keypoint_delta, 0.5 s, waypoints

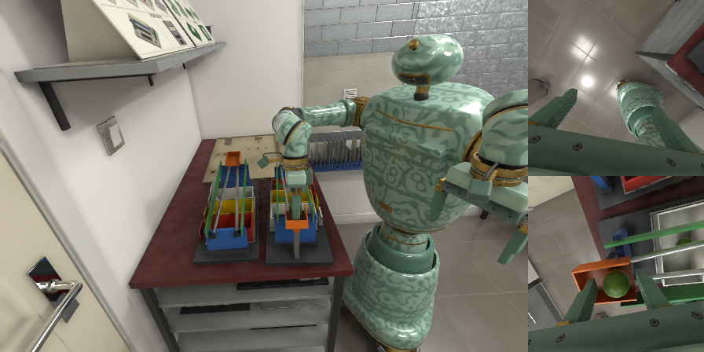R 59 427 549, -1 99 -17, 3 17 98, 57. L 351 343 342, -1 100 0, -43 0 90, 110. Base. Camera 592, -3 50 87, 100 6 0

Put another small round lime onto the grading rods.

R502496555499495473501504525 L500500500 B500500500
